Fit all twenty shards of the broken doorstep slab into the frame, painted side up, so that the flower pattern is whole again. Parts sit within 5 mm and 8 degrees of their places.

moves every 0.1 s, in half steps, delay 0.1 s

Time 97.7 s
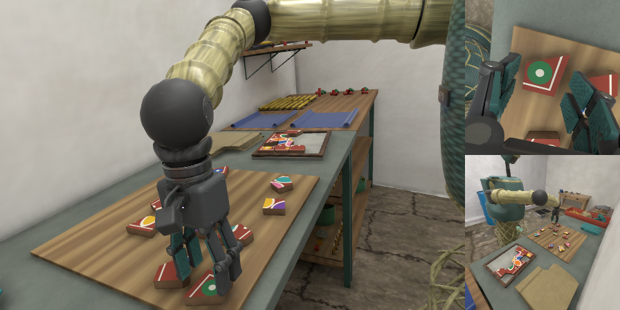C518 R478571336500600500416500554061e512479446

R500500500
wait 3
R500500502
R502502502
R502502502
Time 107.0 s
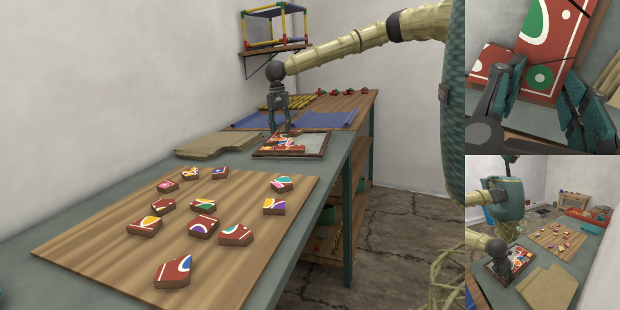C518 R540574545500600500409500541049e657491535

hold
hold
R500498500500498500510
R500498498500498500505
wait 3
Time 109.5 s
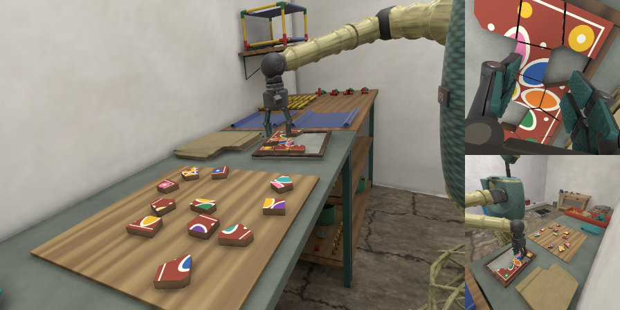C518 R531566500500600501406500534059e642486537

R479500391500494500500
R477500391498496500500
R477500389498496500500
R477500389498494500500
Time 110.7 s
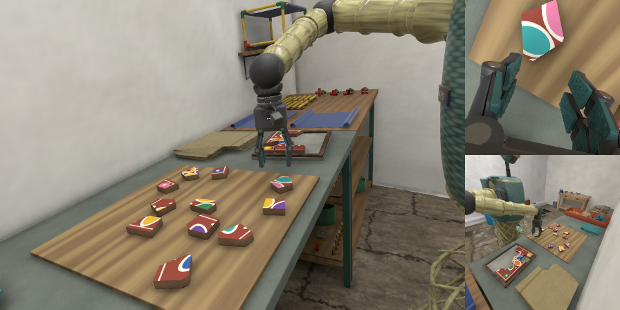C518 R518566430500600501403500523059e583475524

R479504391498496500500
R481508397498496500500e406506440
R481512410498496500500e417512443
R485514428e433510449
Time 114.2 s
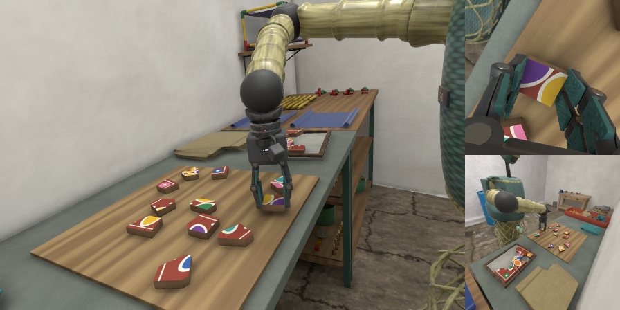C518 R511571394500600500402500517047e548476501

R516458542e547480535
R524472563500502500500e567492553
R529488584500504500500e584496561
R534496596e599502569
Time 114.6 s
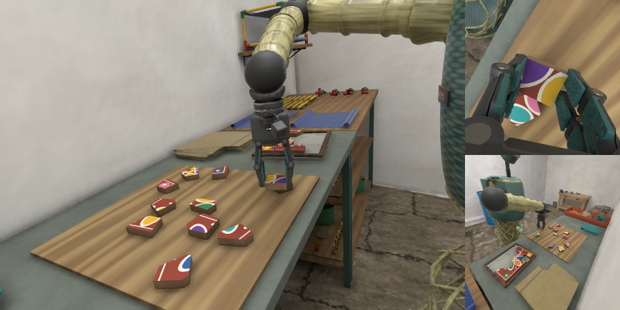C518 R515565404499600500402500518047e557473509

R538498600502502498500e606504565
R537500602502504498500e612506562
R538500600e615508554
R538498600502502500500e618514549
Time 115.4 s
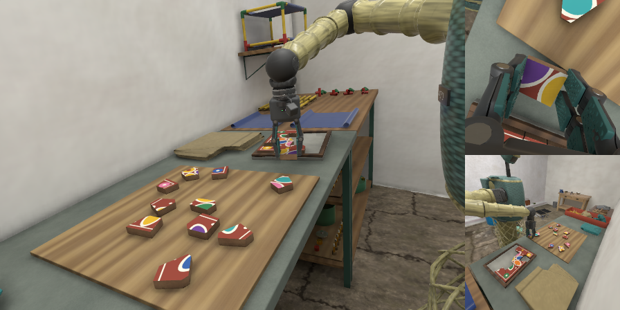C518 R532565452499600500402499522047e615478534

R538498600502504498500e619528517
R536500602502504500500
R536500602502504500500
R536498602
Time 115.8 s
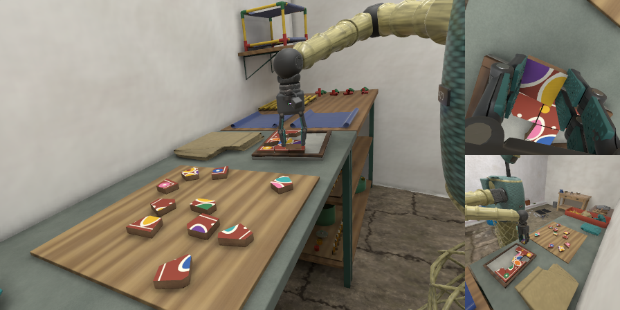C518 R539565472499600500403499525047e635483536

R536498600502502498500
R536500602502504500500
R536502602
R536502600502502498500
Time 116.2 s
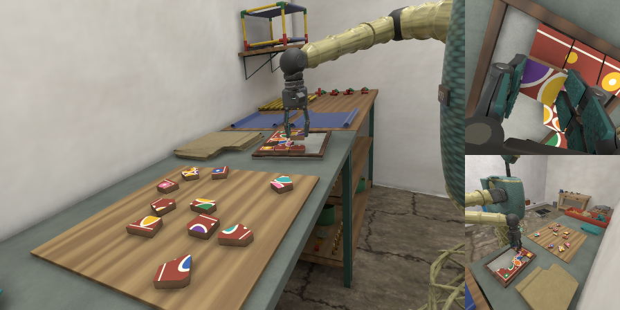C518 R548565495499600500404499527047e658489535

R532506596502504498500
R529510586
R525512571
R518512554502502500500
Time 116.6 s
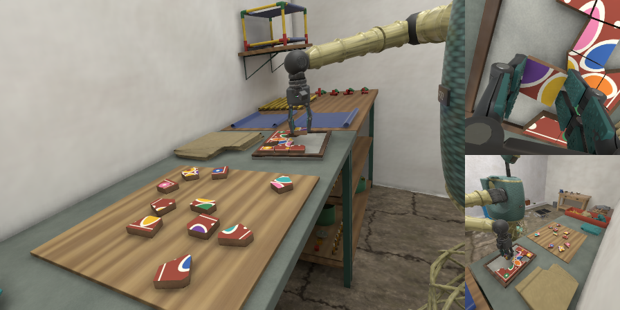C518 R555567515500600500404500528047e672495532

R510508535
R504504521
R501500510
hold
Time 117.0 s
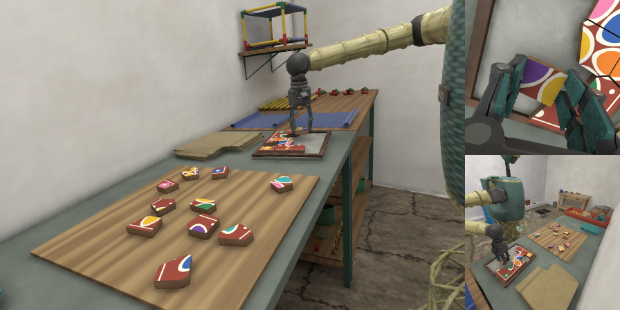C518 R557569522500600501404499529047e677497530

R500498498
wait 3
R498498498
hold
hold
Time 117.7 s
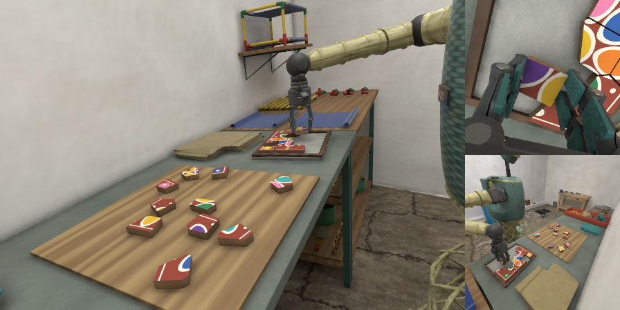C518 R557569522500600501404499529047e677497530

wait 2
R498502498
R498508498
R500510500
R500510500
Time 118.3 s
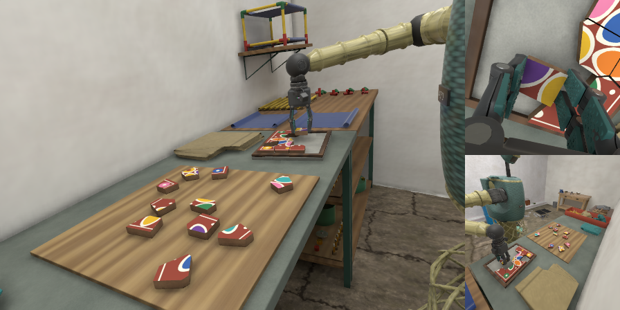C518 R557570522500600501404499529047e676497530

R500510498
R500510498
R500510498
R500510498
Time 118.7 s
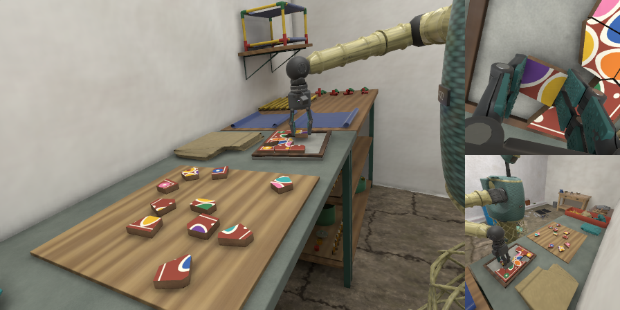C518 R557573522500600501404499529047e676497531

R500508498
R500506498
R500504498
hold
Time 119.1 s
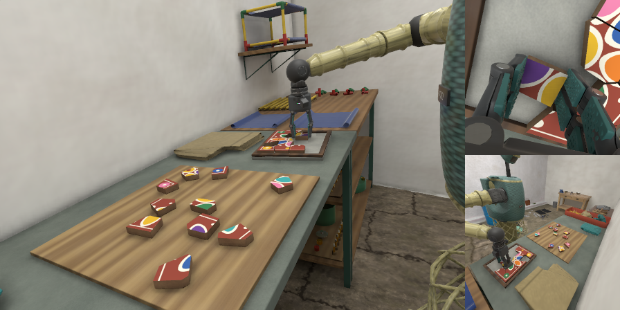C518 R557575522500600501404499529047e675497531

hold
hold
R500500500500500500510
R500500500500500500505
hold
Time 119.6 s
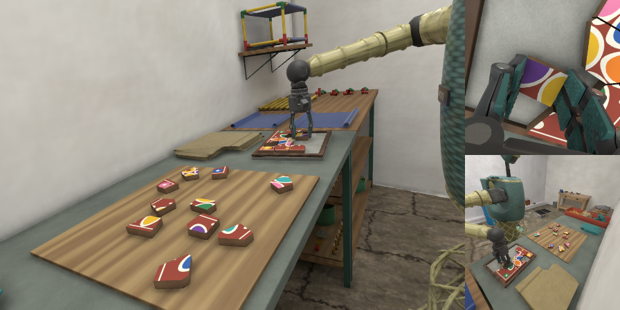C518 R557575522500600501404499529052e675497531

hold
hold
hold
R498492498
R496482496
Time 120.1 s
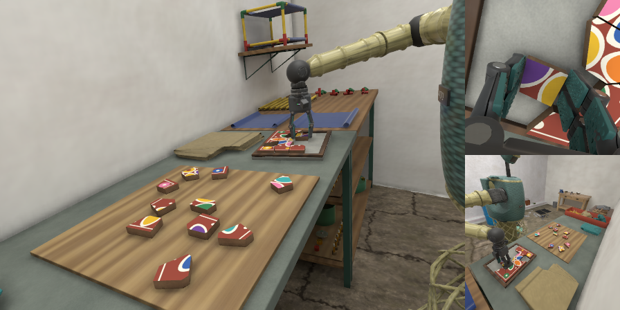C518 R557575522500600501404499529052e675497531

R490470485500502500500
R481464472500502500521
R467470454500504500500
R454480439500506500500
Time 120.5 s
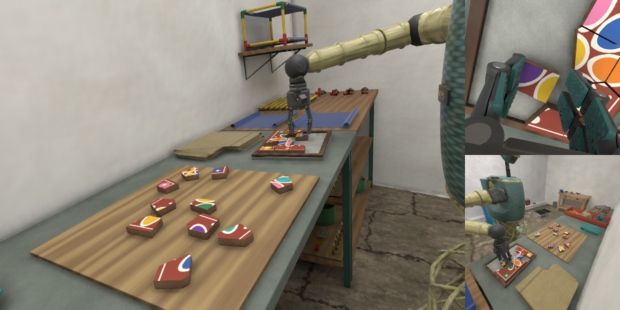C518 R554569518499600501405499530064e671495532

R445488426500508500500e426478518
R440496417500508500500e414476517
R439500415500508500500
R436498417500508500500
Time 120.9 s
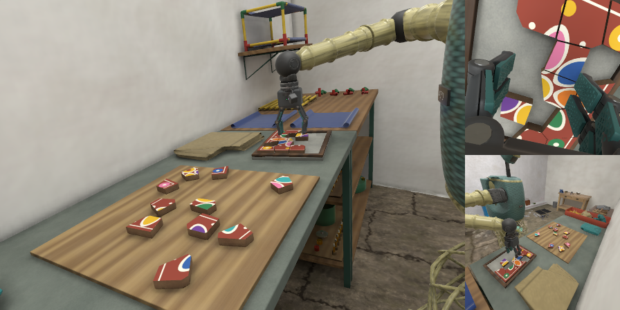C518 R544567504500600501406499535073e658490535

R438500417498508500500
R439500415498508502500
R440500417500508502500
R438498417500508500500e394482493
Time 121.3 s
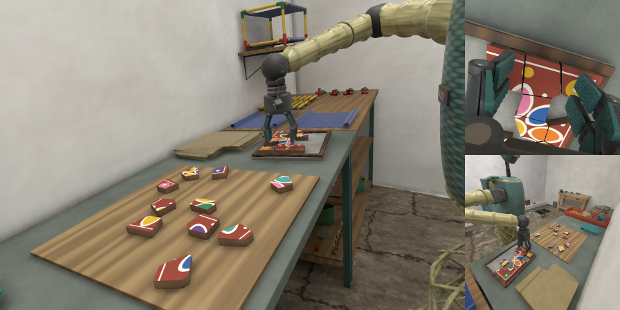C518 R530567485500600501409499541073e635483536

R436498417498508500500
R438500417498508502500
R439500415500508502500
R439498415500508500500
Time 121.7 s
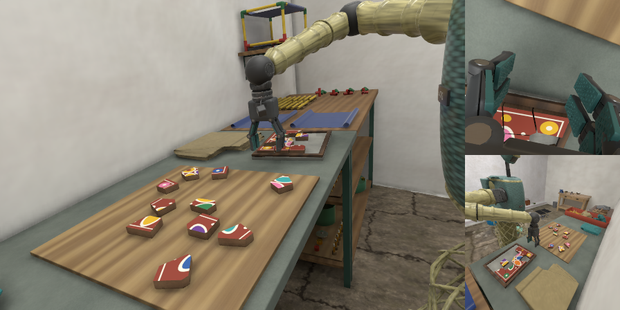C518 R514567464500600501412500548073e604477532

R436498417500508500500e399492469
R438500417498508502500
R440500417498508502500
R438498417500508502500
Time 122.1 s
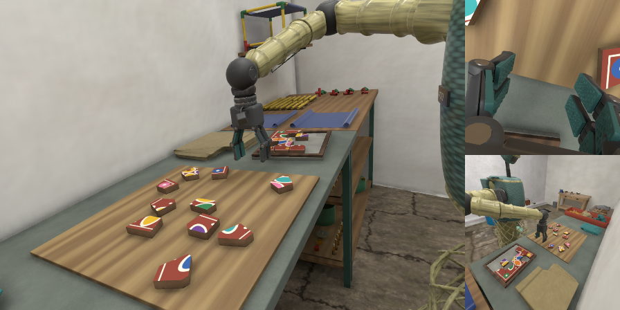C518 R502567448500600501415500553073e586476526

R437500415500508502500
R439500415500508500500e411500448
R440502417500508500500e413506445
R440504419498508502500
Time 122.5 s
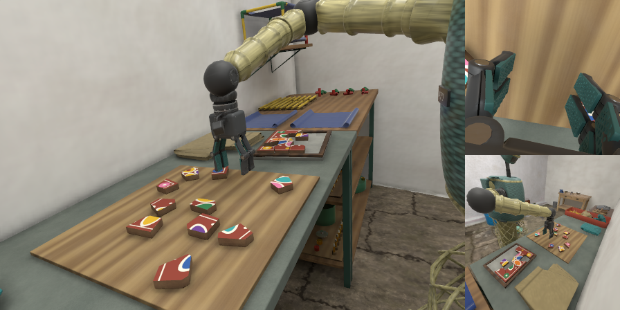C518 R488567429500600501418500558073e565474514

R442508423500506502500
R449514430500506502500
R458516441500506502500
R466514456
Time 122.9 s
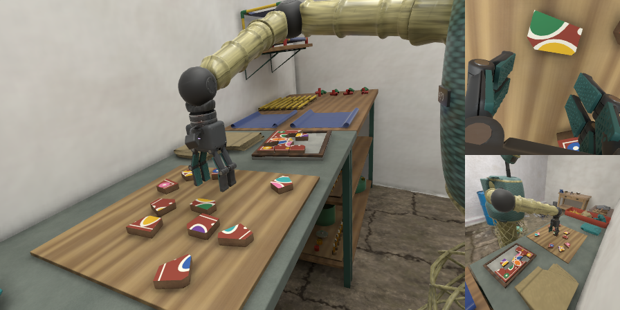C518 R475570411500600501422500563073e545476498

R479508472498502502500
R488504483
R495502493500502500500
hold
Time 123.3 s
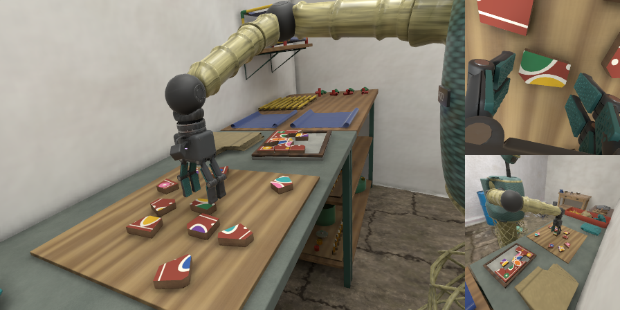C518 R470571405500600500423500564073e541477494

hold
hold
hold
hold
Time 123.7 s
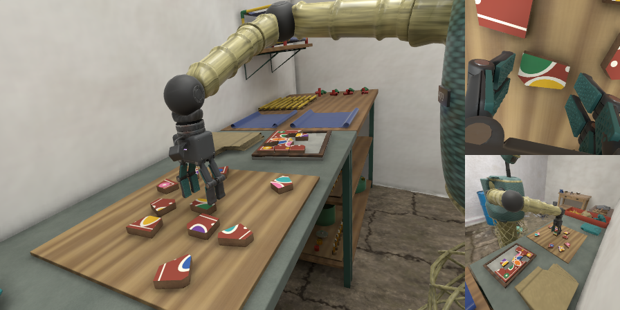C518 R470571405500600500424500564073e541477495

R502502500
hold
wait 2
R500502500
R500506500
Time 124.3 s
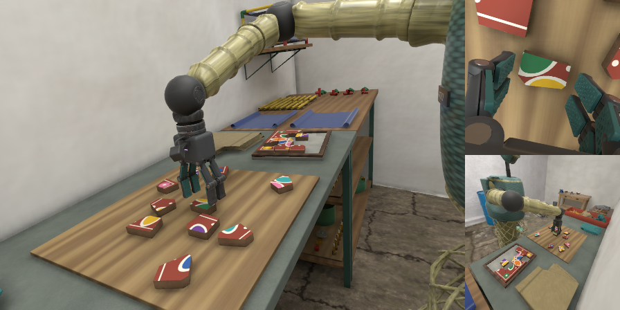C518 R470572405500600500424500564073e541477495

R500512500e500512502
R500516500e498518502
R500512500e498508500
R500508500e498500498
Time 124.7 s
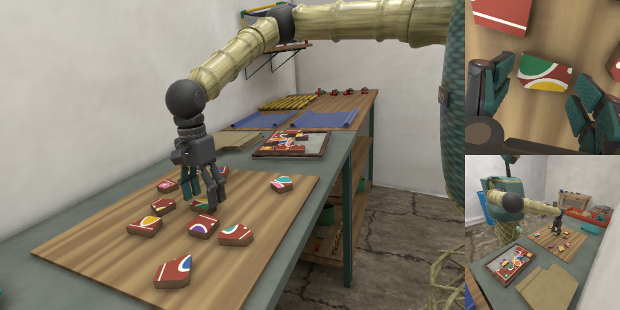C518 R470574405500600500424500564073e541479495

Re500502500
hold
hold
hold
R500500498500500500477
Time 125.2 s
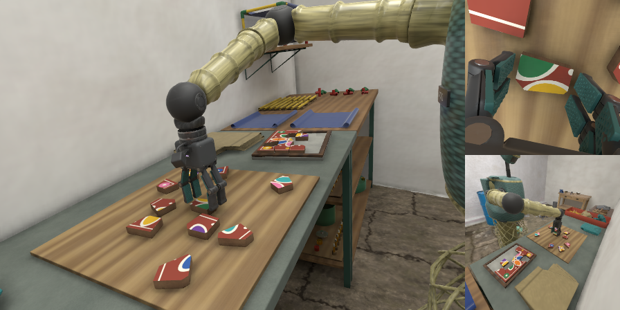C518 R470575405500600500424500564073e540479495

hold
hold
hold
hold
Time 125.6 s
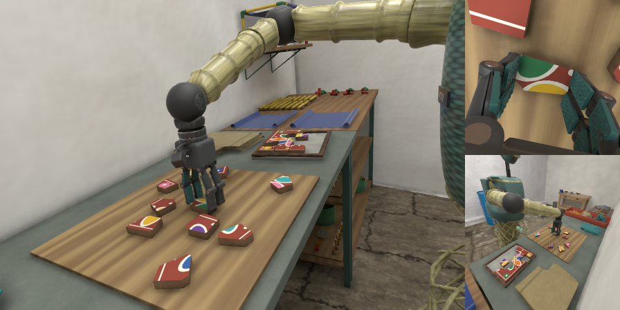C518 R470575405500600500424500564061e540479495

hold
R500490500
R500478502
R505462509500502500500
R512450517500506500500
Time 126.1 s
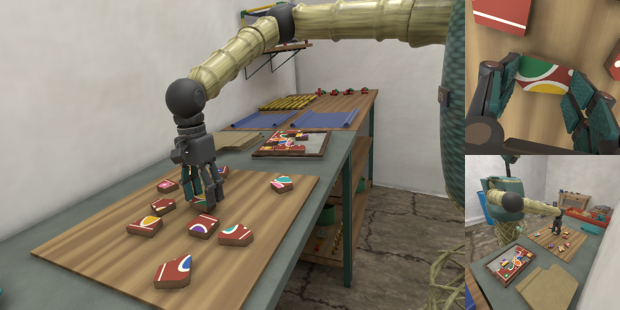C518 R470572406500600500424500565061e541478495

R525458535500512500500
R537472554500518500500
R547486571500524500500e566492557
R554496582500528500500e576500562
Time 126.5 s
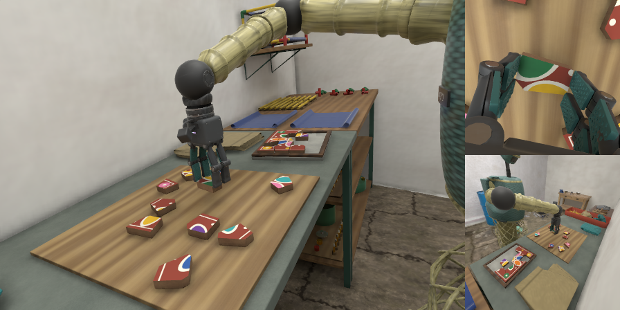C518 R478564417499600500433499574061e553472505

R557500586500530498500e580502561
R557498586500530498500e584500557
R555500584500530498500e589500556
R557500586500530500500e588502547
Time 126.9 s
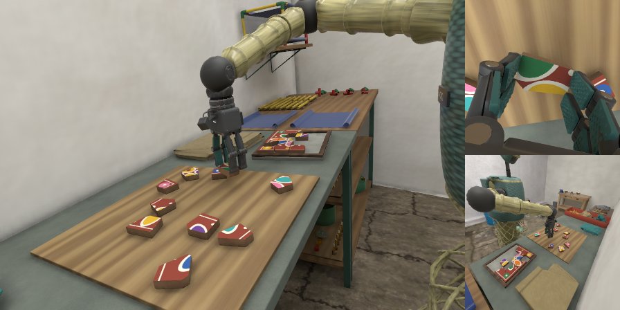C518 R489564434499600500450500586061e567473515

R557498586502530500500e592504546
R557498586502530500500
R555500584500530498500
R555500586500530498500
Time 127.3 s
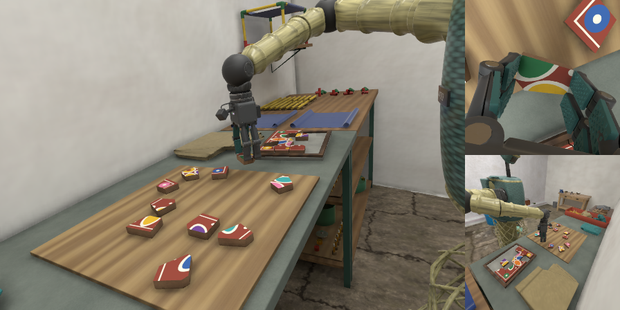C518 R502564454499600500471500596061e588474526

R557498586500530500500
R557498584502530500500e602520527
R557498586502530498500
R555500586500530498500
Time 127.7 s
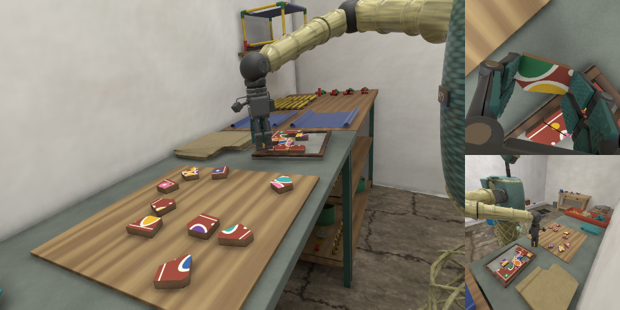C518 R516564476499600500497500600061e617478534

R555500586500530500500
R557498584502530500500
R555498584502530500500
R555500586502530498500
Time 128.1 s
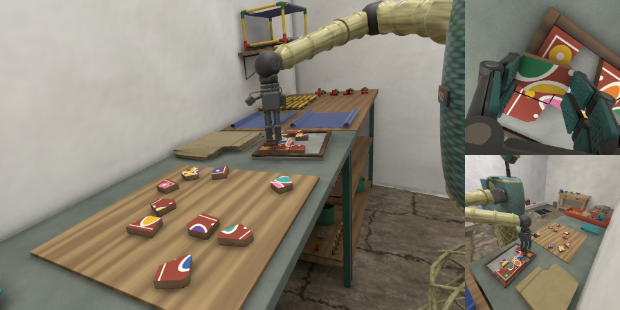C518 R529564495499600500520500598061e640483536

R555500586500530498500
R555502584500530500500
R552508578502528500500
R547512571502526500500
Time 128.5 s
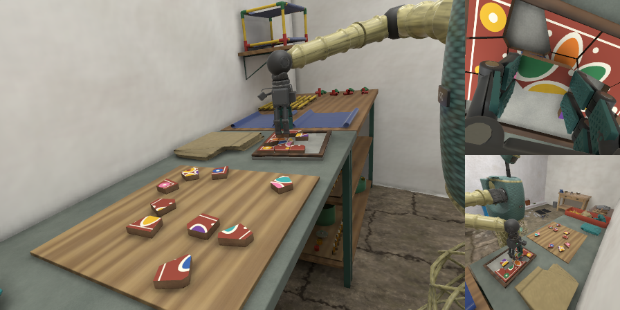C518 R541566514499600500542500591061e658489535

R538514560502520498500
R529512545502516498500
R519508530500510500500
R510504517500506500500
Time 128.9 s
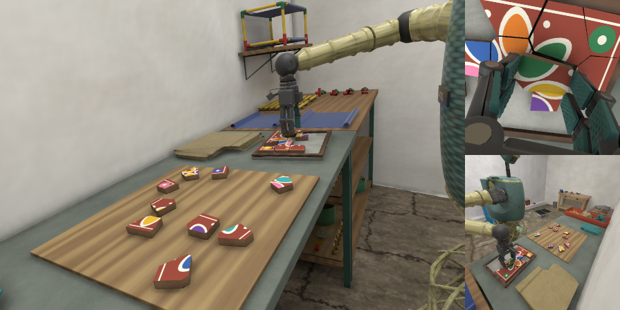C518 R548569524499600500553500585061e667493533

R503502506
R500500500
hold
hold
hold
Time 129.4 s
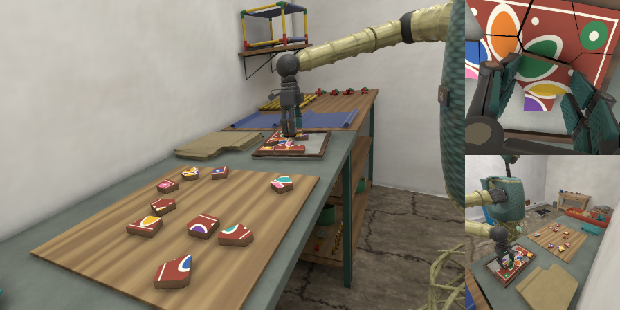C518 R549569526500600500554500584061e668493533

hold
R498496496
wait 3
R500500500
R500504500
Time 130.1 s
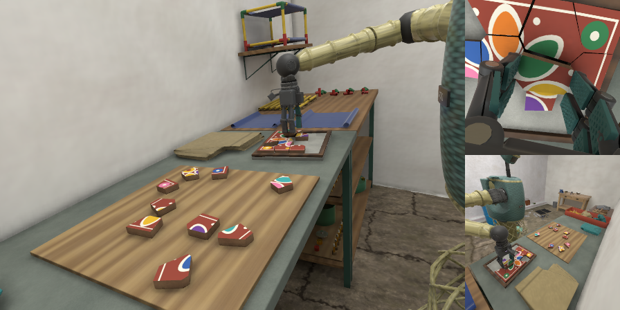C518 R549569525500600500554500584061e667493533

R500508500
R500510498
R500510498
R500508498
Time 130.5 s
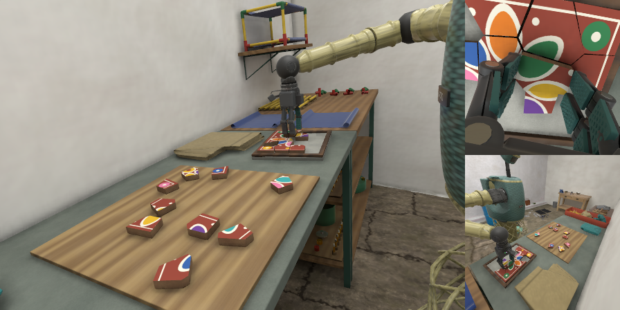C518 R549571525500600500554500584061e667493533

R500508500
R500510500
R498508498
R498504498
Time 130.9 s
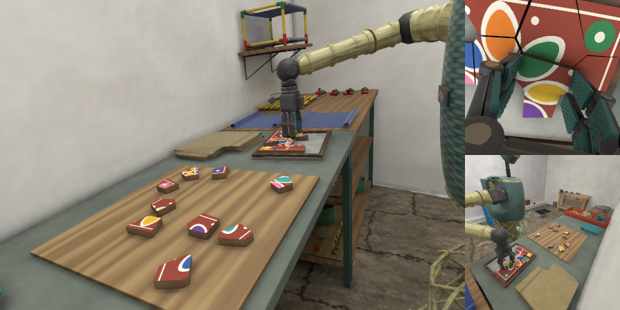C518 R549573525500600500554500584061e667493533

R500502498
hold
hold
R500500500500500500510
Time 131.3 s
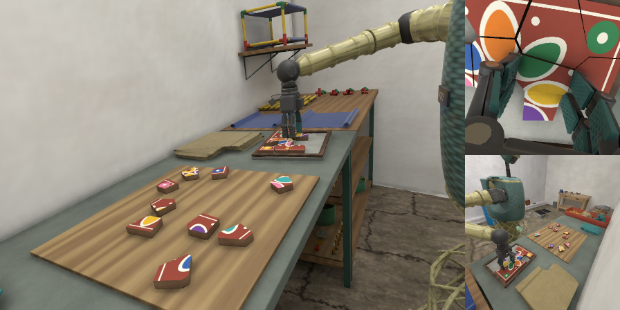C518 R549574525499600500554500584061e667493533

R500500500500500500505
hold
hold
hold
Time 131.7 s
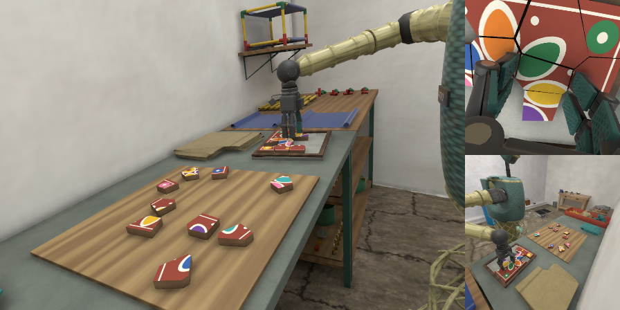C518 R549574525499600500554500584066e667493533

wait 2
R498492498
R499484494
R494474481502498500500
R487468467500494500497
R478472443500488500500
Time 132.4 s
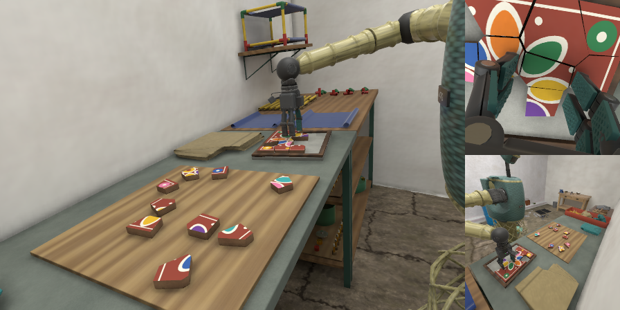C518 R548571524499600501554500584066e667493533

R472482425500486498500e461488510
R467490408500482498500
R464498400500480500500
R463498396500480500500
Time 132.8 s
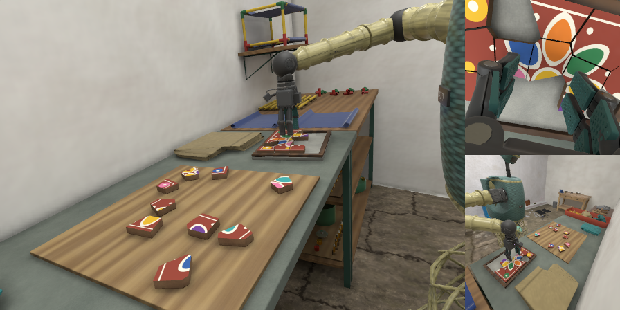C518 R541567506500600501542499591063e654488535

R463498396498480500500
R461500395498480500500
R463500396498480500500
R463500396498480500500e402478496
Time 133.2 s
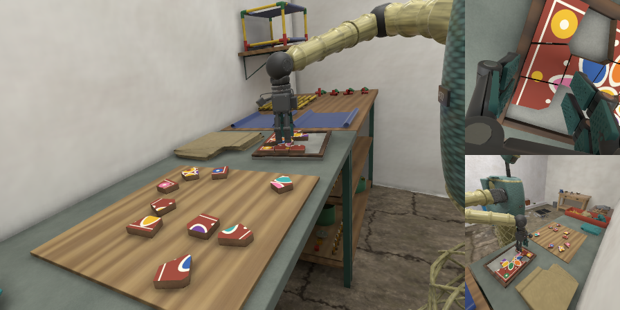C518 R534567485500600501530499595063e639483536

R463498398498480502500e399482489
R461498397498480502500e395478485
R461500397500480500500e391482483
R463500396500480500500e390482476
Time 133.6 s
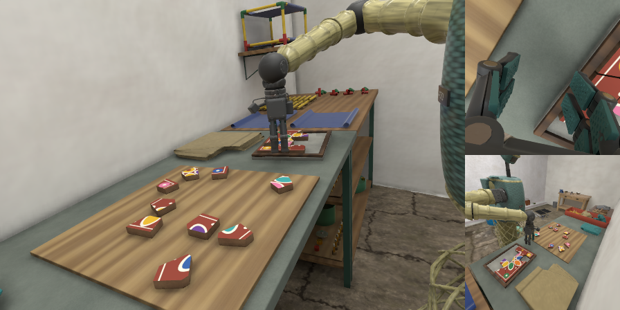C518 R526566462500600501515499599063e616478534

R463498396498480502500e389480466
R463498398498480502500e390482460
R463500398498480500500e390486456
R461500395498480500500e389494450
